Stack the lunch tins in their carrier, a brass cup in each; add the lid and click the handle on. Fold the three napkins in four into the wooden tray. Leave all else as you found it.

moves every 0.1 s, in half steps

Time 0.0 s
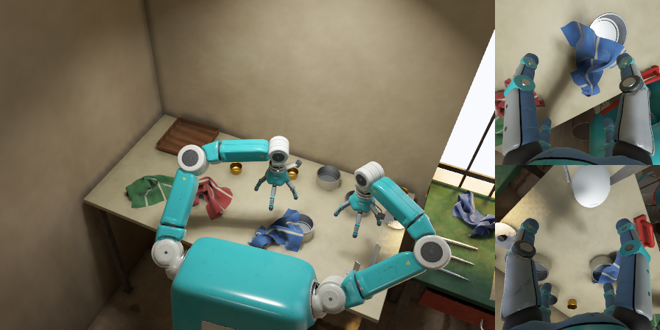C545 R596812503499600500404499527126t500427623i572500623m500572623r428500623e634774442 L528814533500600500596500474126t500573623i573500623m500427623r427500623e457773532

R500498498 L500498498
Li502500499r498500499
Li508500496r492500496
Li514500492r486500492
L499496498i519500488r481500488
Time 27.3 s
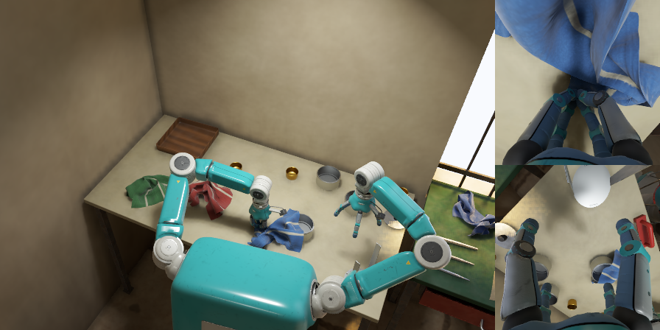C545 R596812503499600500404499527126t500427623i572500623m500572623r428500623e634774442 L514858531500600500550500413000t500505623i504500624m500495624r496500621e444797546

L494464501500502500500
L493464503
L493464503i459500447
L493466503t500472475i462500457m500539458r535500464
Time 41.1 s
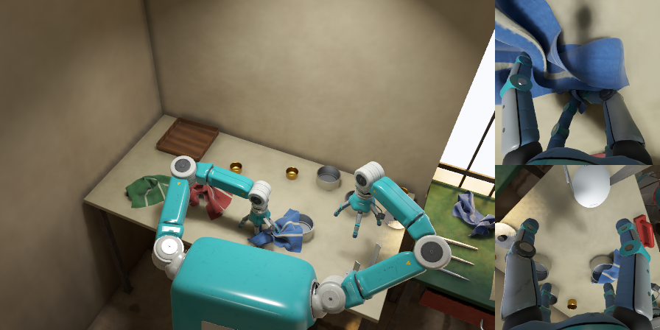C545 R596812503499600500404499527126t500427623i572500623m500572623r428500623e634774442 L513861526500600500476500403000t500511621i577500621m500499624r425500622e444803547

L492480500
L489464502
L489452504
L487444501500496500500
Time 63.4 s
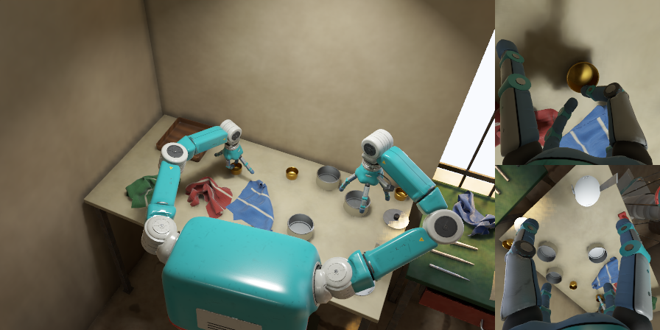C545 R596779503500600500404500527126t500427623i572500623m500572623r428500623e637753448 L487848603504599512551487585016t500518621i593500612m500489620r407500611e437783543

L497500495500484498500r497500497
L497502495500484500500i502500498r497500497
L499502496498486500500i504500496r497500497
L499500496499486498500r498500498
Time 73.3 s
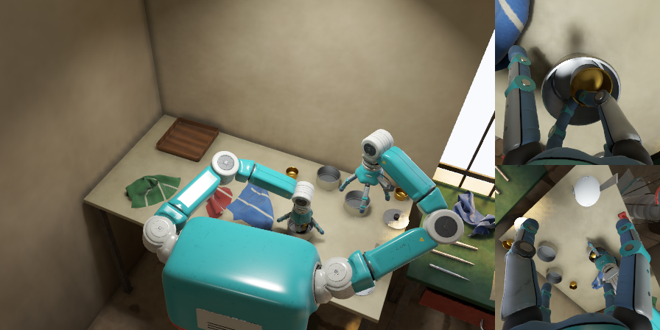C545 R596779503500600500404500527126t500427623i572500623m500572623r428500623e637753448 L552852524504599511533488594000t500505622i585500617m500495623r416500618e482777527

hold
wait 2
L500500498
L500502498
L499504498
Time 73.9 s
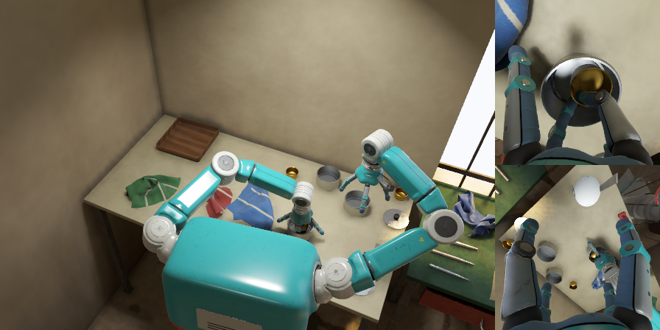C545 R596779503500600500404500527126t500427623i572500623m500572623r428500623e637753448 L552853524504599511533488594000t500505622i585500617m500495623r416500618e482778527

L499506498
L499506498502500500500
L500506498
L500506498
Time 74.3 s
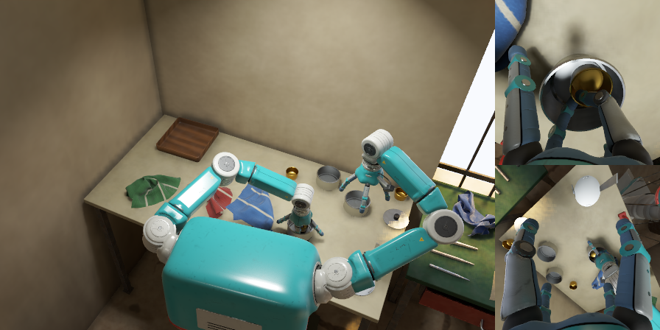C545 R596779503500600500404500527126t500427623i572500623m500572623r428500623e637753448 L552855524504599512533488594000t500505622i585500617m500495623r416500618e482779527

L499506498500502500500
L499506498
L500506498
L500496498
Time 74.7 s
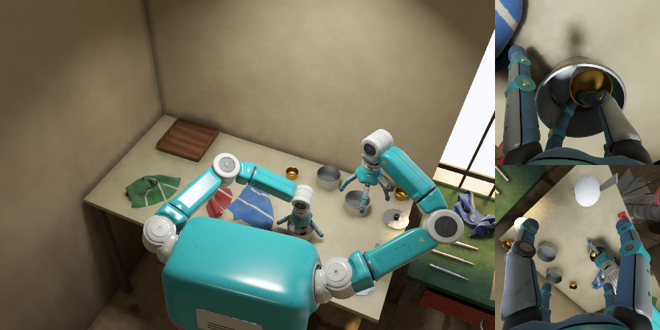C545 R596779502500600500404500527126t500427623i572500623m500572623r428500623e637753448 L552856524504599511534488593000t500505622i585500617m500494623r416500618e483780527

L498496500
hold
hold
hold
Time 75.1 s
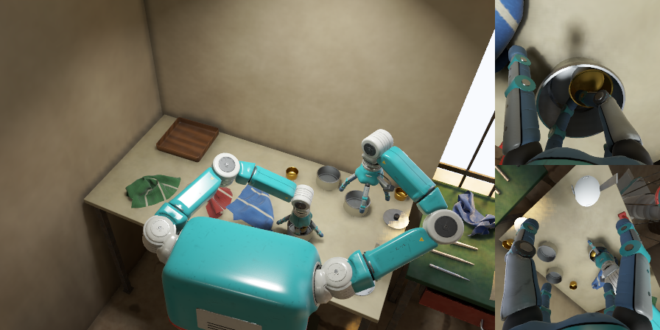C545 R596779503500600500404500527126t500427623i572500623m500572623r428500623e637753448 L552856524504599511533488593000t500505622i585500617m500494623r416500618e482780527

hold
Lt500487492m500518488
Lt500495497m500507496
Lt500501500m500499500
Lt500502500m500498500
Lt500503500m500497500
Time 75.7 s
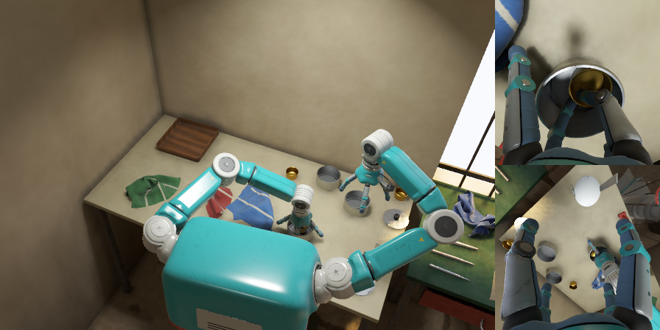C545 R596779503500600500404500527126t500427623i572500623m500572623r428500623e637753448 L552856524504599511533488593001t500507622i585500617m500492623r416500618e482779527

Lt500504500m500496500
Lt500504500i505500496m500495499r495500496
Lt500504501m500495500r492500494
L500498498i509500493m500495500r494500495
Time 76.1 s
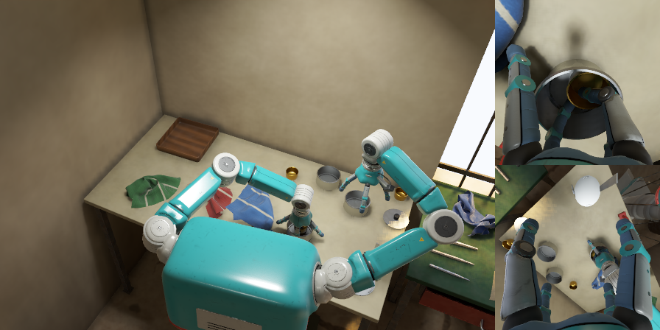C545 R596779503500600500404500527126t500427623i572500623m500572623r428500623e637753448 L552856524504599511533488593011t500511623i587500616m500487623r413500616e482779527

Li509500493m500496500
Lt500501500r492500493
Lt500501500i503500497r491500493
L500498500i502500498
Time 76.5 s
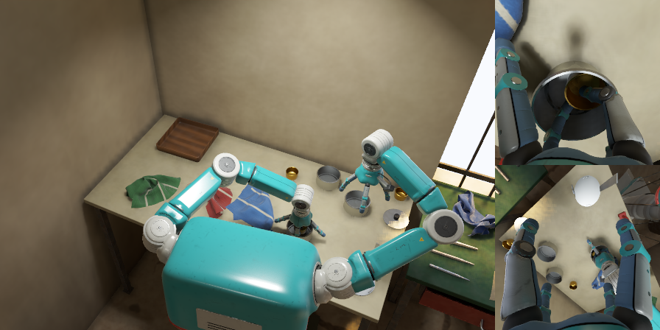C545 R596779503500600500404500527126t500427623i572500623m500572623r428500623e637753448 L552856524504599511533488593015t500513623i594500611m500484623r407500612e482780527

Li502500498m500501500
Lr498500498
Lm500502500
L500498500
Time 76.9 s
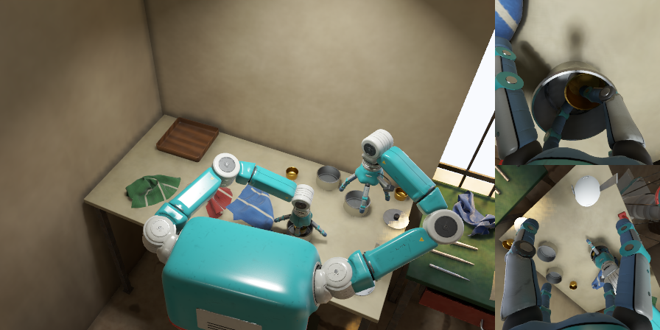C545 R596779503500600500404500527126t500427623i572500623m500572623r428500623e637753448 L552856524504599511533488593015t500513623i596500609m500484623r404500609e482780527

Lm500503500
hold
hold
Lm500503499
hold
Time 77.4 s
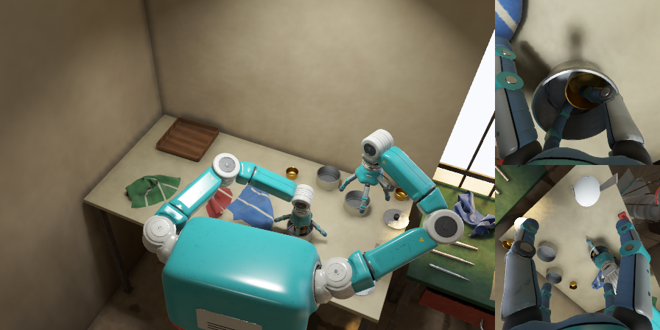C545 R596779503500600500404500527126t500427623i572500623m500572623r428500623e637753448 L552856525504599511533488593014t500513623i596500609m500486624r404500609e483780527

L498494500m500503499
L498482500
L499470498
L499456496502498499500m500501499
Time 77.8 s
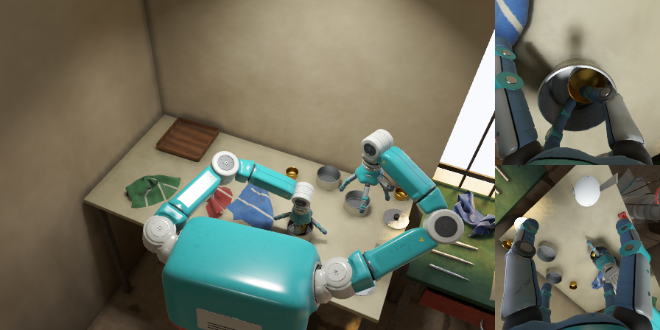C545 R596779503500600500404500527126t500427623i572500623m500572623r428500623e637753448 L552852524504599512533488594012t500513623i596500609m500488623r404500609e482778527

L499446496m500499500
L495440497500498500500
L491440496496496501500
L486438497494490501500
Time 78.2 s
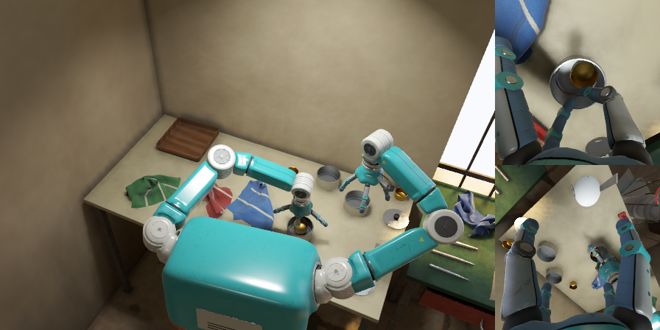C545 R596779503500600500404500527126t500427623i572500623m500572623r428500623e637753448 L551839524504599511530489595013t500513623i596500609m500487623r404500609e480771528

L482438498493486503500
L478440499493486503500
L478440499493486503500
L477440501493484503500
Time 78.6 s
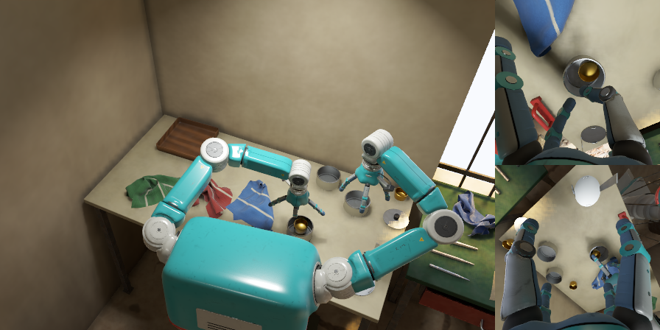C545 R596779503500600500404500527126t500427623i572500623m500572623r428500623e637753448 L546826524502600506520494598013t500513623i596500609m500487623r404500609e475764529

L480442499494486501500
L482448498494488501500
L484454498494490501500
L488466499496492501500
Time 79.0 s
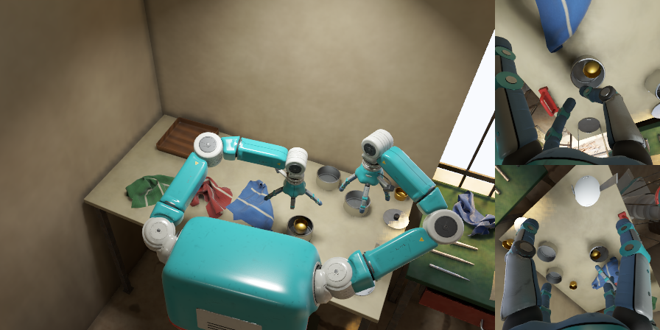C545 R596779503500600500404500527126t500427623i572500623m500572623r428500623e637753448 L542816524501600501511498599013t500513623i596500609m500487623r404500609e471758529

L492478498498494501500
L496488499
hold
hold
hold
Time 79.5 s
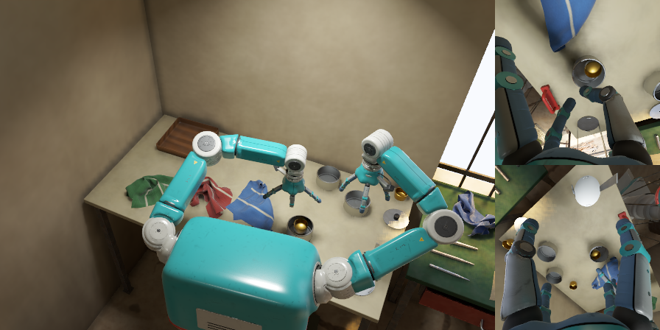C545 R596779503500600500404500527126t500427623i572500623m500572623r428500623e637753448 L542814524500600501509499600013t500513623i596500609m500487623r404500609e470757529

B500500506
B500500520
L499498498 B500500538
R496498499 B500501553
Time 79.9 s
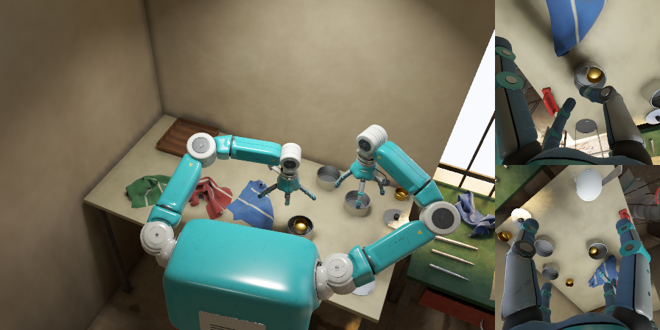C545 R592779509500600500402500519126t500427623i572500623m500572623r428500623e636753456 L536814526500600501501499600013t500513623i596500609m500487623r404500609e465757527

R497498503 L498498501 B500503561
B500504565
L498498500 B500506562
B500509552
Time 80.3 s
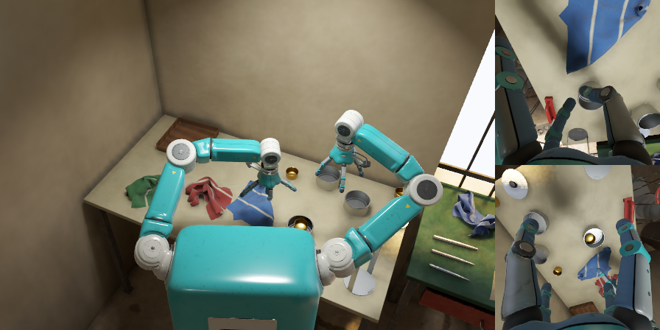C545 R577779526500600500400500501126t500427623i572500623m500572623r428500623e631753481 L519814532500600501483499599013t500513623i596500609m500487623r404500609e450757520

B500511538
L502498499 B500513524
hold
R504496493 L503496495
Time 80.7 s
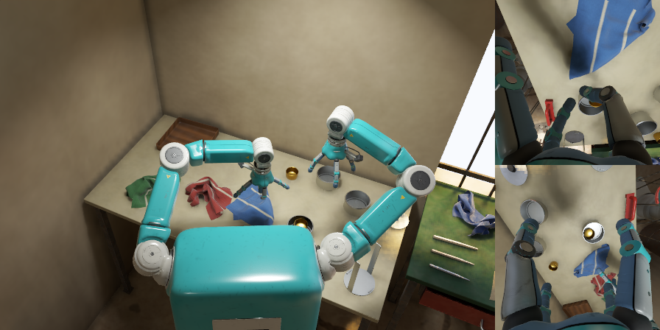C545 R573779529500600500400500495126t500427623i572500623m500572623r428500623e628753490 L515815532500600501478499597013t500513623i596500609m500487623r404500609e445757515

hold
hold
hold
hold
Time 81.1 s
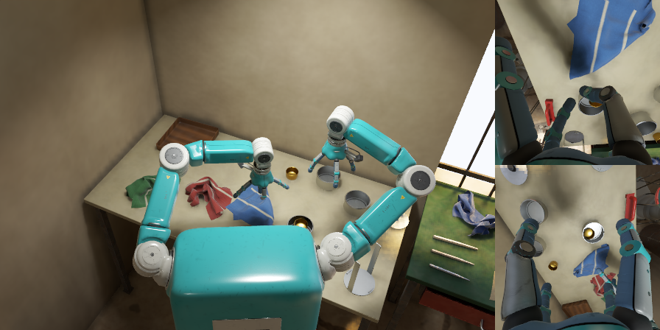C545 R573779529500600500400500495126t500427623i572500623m500572623r428500623e628753490 L514814532500600501477499597013t500513623i596500609m500487623r404500609e444757515

hold
B500500500
Ri504500498r496500498
Ri511500494r489500494
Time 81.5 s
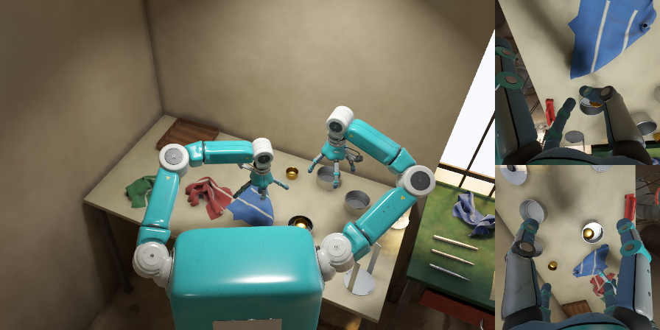C545 R573779528500600500400500495126t500427623i574500622m500572623r426500622e628753490 L514814531500600501477499597013t500513623i596500609m500487623r404500609e444757514

Ri517500490r483500490
R502498500i516500491r484500491
Ri512500492r488500492
Ri508500494r492500494 L501496496
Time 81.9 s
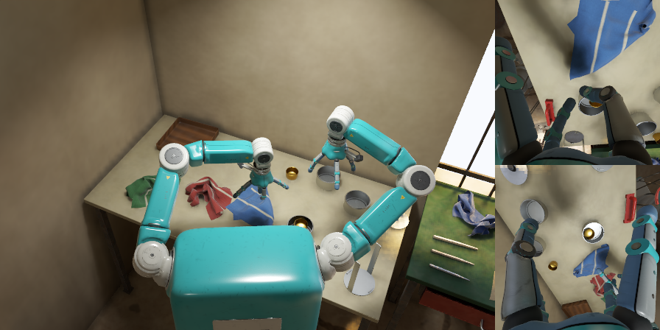C545 R573779529500600500400500495126t500427623i592500612m500572623r408500612e628753490 L514814532500600501477499597013t500513623i596500609m500487623r404500609e444757515

Ri505500496r495500496
Ri503500497r497500497
R500498498t500503500i504500497m500497500r496500497
R510504500500498500500t500512500m500489500
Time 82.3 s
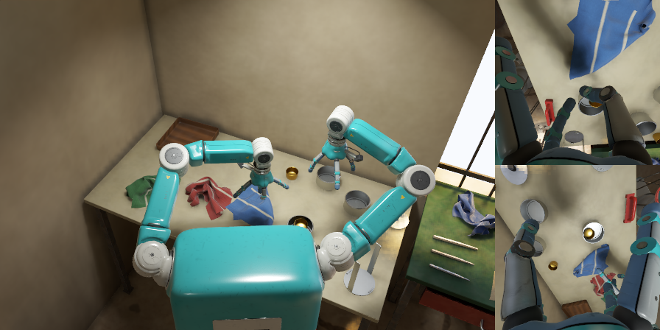C545 R573779529500600500400500494126t500429623i595500609m500570624r405500609e628753491 L514814532500600501477499597013t500513623i596500609m500487623r404500609e444757515

R523512507500494500500t500512500m500488500e513498480
R536522514500490498500t500510499m500489499
R543526516502486499500t500507499m500490499
R551532520500484498500t500505500m500489500
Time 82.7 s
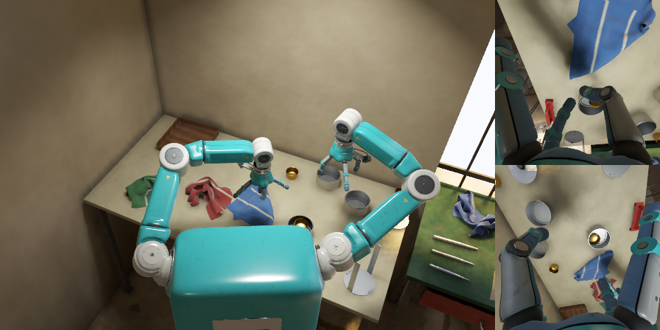C545 R582785533501600500401501486099t500443623i596500609m500556623r404500609e632754487 L514814532500600501477499597013t500513623i596500609m500487623r404500609e444757515

R556534523500484498500t500505500m500488500
R556536523502484499500t500506500m500488500
R554534523502484499500t500507500m500488500
R554534523503484497500t500508500m500488500
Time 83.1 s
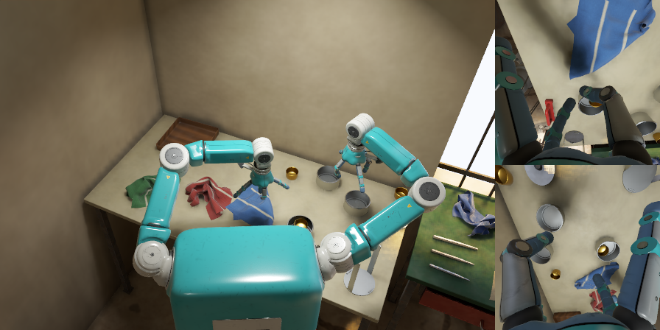C545 R594793538502600501403502474078t500450623i596500609m500542623r404500609e636759483 L515814532500600501477499597013t500513623i596500609m500487623r404500609e444757515

R556536523501482496500t500508500m500488500
R558536524500482498500t500508500m500488500
R558536524502484499500t500509500m500488500
R556534523503484497500t500512500m500488500
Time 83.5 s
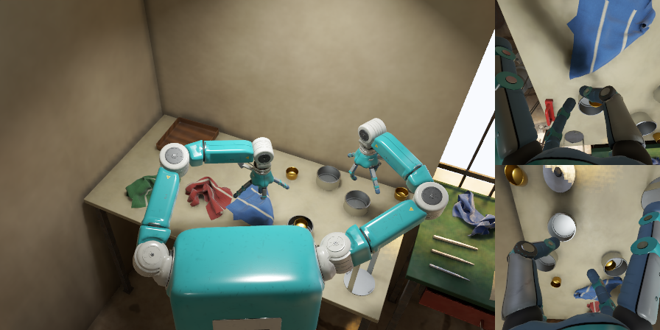C545 R605801543503600503407504463057t500459623i596500609m500530623r404500609e638762479 L515814532500600501477499597013t500513623i596500609m500487623r404500609e444757515

R554534523501484496500t500512500m500492500
R554534523500484498500t500512500m500494500
R556534523502484499500t500512500m500496500
R558534524502484499500t500503499m500494498
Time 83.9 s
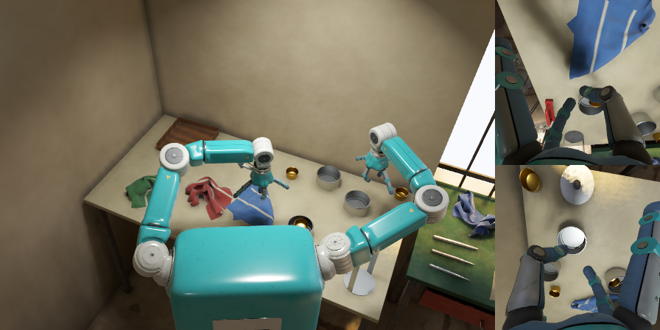C545 R619810549504600504413506451031t500476623i596500609m500521623r404500609e640765479 L515814532500600501477499597013t500513623i596500609m500487623r404500609e444757515

R558536524502482499500t500512495i497500503m500479490r503500503
R556536523502482499500t500503500i500500499m500498500r500500499
R555534521501484496500t500510497i498500502m500489495r502500502
R554534523501484496500t500496502i501500499m500510504r499500499
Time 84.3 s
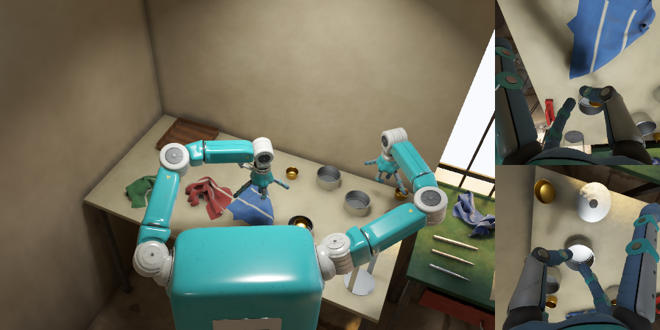C545 R632818555505600506420508440013t500483621i594500611m500510619r406500611e640768479 L515814532500600501477499597013t500513623i596500609m500487623r404500609e444757515

R554536525502484499500t500498502i503500497r497500497
R556538523502484499500i503500497r497500497
R554538523503482497500t500500501m500505502
R550540522503482497500
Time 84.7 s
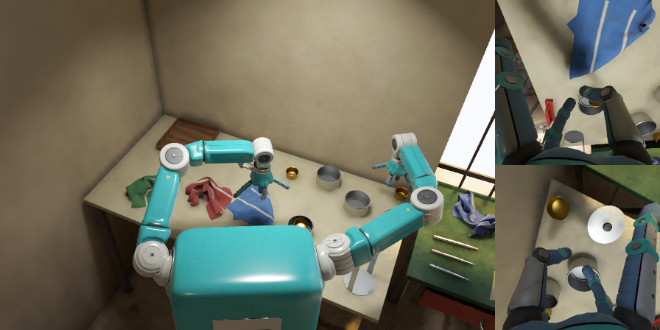C545 R644827560506599508429510430026t500480623i594500610m500519623r406500610e640772483 L515814532500600501477499597013t500513623i596500609m500487623r404500609e444757515

R546544521500484498500i502500498r498500498
R542550522500488498500
R536554521500490498500
R529552517502490499500
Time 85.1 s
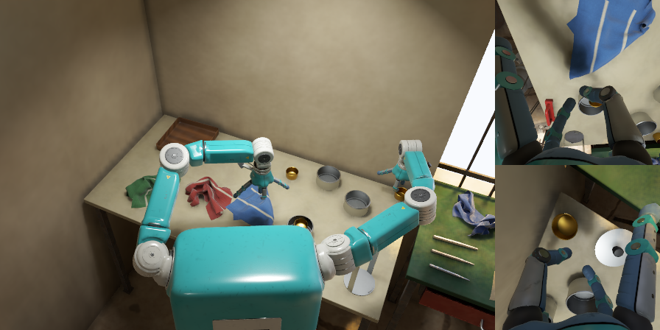C545 R653839565506599508436511424026t500480623i594500611m500519623r406500611e638778488 L515814532500600501477499597013t500513623i596500609m500487623r404500609e444757515

R523546516502490499500
R518534510
R511524507500496498500
R505510503
